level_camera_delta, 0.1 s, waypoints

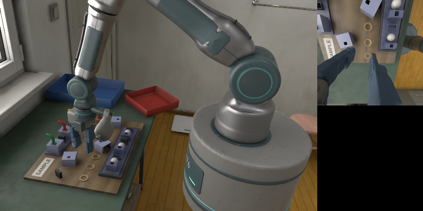R -207 650 817, 1 100 0, 91 -1 -42, 39. Base. Camera 777, 3 49 87, 100 -7 0

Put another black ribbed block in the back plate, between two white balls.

R473512488500509500500 B500500500
